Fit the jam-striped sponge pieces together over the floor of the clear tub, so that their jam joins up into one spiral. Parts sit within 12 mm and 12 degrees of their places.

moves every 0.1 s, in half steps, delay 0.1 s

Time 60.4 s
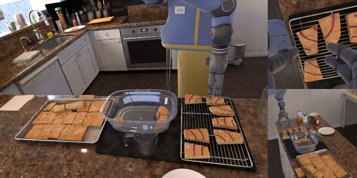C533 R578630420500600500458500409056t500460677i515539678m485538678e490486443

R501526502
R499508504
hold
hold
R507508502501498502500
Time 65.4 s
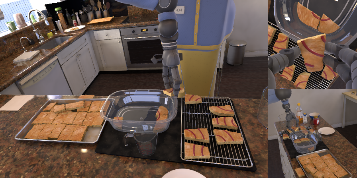C533 R522614412500597475503525597049t500464676i515535678m485535678e432493477

R438498489501586483500e461522532
R436498487506586484500e465518531
R435500485510586483500e470520527
R435500485514586484500e476514524
R432500486517586487500e492486517
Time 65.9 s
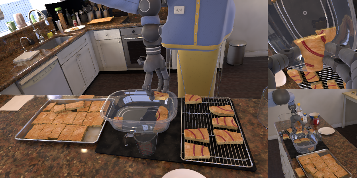C533 R504615409498599483577512563049t500464676i515535678m485535678e424497485

R427500485516586489500e494488514
R427500484514584492500e489498513
R423504485514584492500e495490512
R427506485511574495500e491498513
R434510488506562498500e486518510
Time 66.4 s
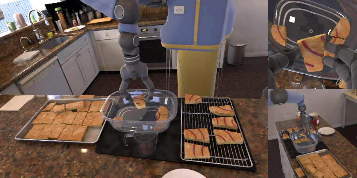C533 R482616405500600498599500489049t500464676i515535678m485535678e422494489

R450514492504546501500e484526509
R469514494502530501500e490524503
R487508498501516502500e494514502
Re496508501
hold
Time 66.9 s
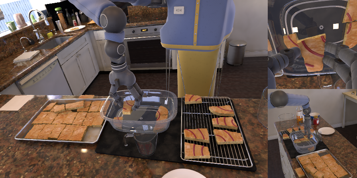C533 R474620403500600500593500463049t500464676i515535678m485535678e420498490

R504498501
hold
hold
R504522501
R504550501498502501500e495534491
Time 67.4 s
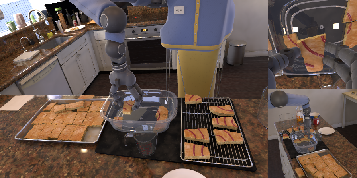C533 R474622403500600500593500464049t500464676i515535678m485535678e420499490

R504570501e495544489
R504576501498502499500e496550487
R505572503
R504560501
R502540501
